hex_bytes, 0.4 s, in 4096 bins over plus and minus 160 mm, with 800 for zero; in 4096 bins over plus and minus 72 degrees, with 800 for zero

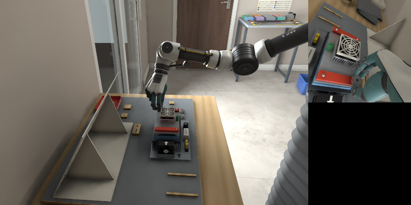R 11 513 816, 0 100 0, -41 0 -91, 21, tips 14 28 124, 24 63 125, 6 64 125, -10 42 56, -22 42 51. Base. Camera 1466, -1 52 85, 100 2 0

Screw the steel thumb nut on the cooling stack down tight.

8028047F67FE8057F0CD4800800800800800800800800800800800800800800800800800800
